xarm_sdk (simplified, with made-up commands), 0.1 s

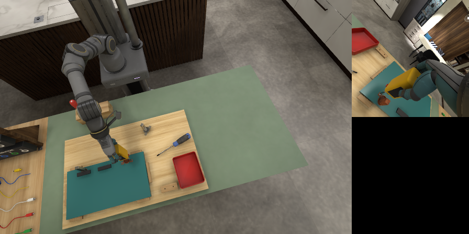R 680 2 1085, -1 0 -100, 100 0 -1, 36, tips 13 14 104, 18 62 105, 3 63 105. Base. Camera 920 246 1774, -43 4 -90, 25 96 -8
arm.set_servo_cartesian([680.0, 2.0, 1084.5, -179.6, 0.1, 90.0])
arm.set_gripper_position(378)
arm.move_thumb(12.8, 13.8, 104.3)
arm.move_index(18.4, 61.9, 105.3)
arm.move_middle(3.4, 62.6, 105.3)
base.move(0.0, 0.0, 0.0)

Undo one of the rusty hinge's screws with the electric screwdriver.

arm.set_servo_cartesian([679.5, 2.4, 1077.0, -179.4, 0.2, 90.0])
arm.set_gripper_position(225)
arm.move_thumb(15.6, 46.7, 93.8)
arm.move_index(17.7, 41.3, 99.3)
arm.move_middle(3.6, 50.5, 101.7)
base.move(0.0, 0.2, 0.0)
